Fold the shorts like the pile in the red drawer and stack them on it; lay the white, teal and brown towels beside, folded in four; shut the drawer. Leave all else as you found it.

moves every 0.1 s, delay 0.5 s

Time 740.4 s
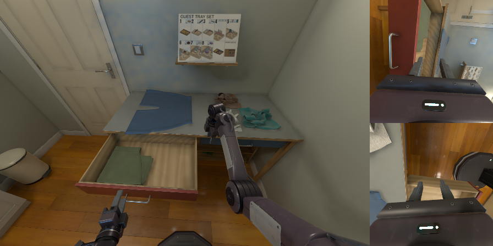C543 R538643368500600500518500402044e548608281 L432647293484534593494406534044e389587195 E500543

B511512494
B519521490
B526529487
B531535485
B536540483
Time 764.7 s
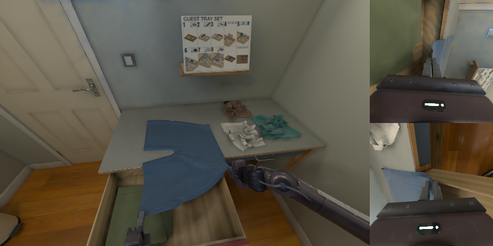C543 R559656328489582556516557420009e624584237 L456655280486541590494409540003e406596186 E500543

R499494501 L498493504501503500500
R499487504499500500500 L497484511504507500500
R498484506 L496478515506510500500
R497483507499500500500 L496476516506511500500
R498484506498501500500 L496476516506511500500
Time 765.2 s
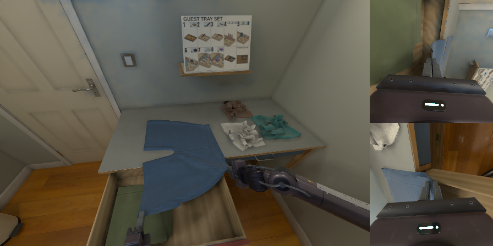C543 R559656328489582556516557420009e627576244 L456655279486541590494409540003e406596186 E500543

R499483507498501500500 L496476515507512500500
R498485508498500500500 L497478516505509500500
R498488509498500499500 L497481517
R498489510498500499500e495505515 L497482518
R498489510498500500500 L496482519
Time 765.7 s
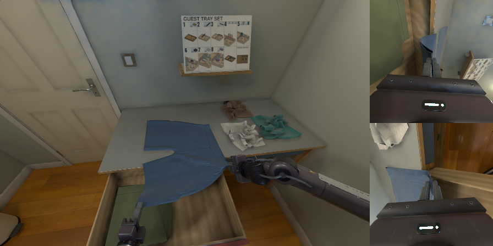C543 R559649331489583555516556419009e627574247 L454645287500533594500406533003e395591192 E500543

R498489510498500500500 L496483519
R498490510498500499500 L496483518501500500500
R498490510498500499500 L497483518
R498489510498500499500e494501516 L497483519
R498491508 L497486515e494499514
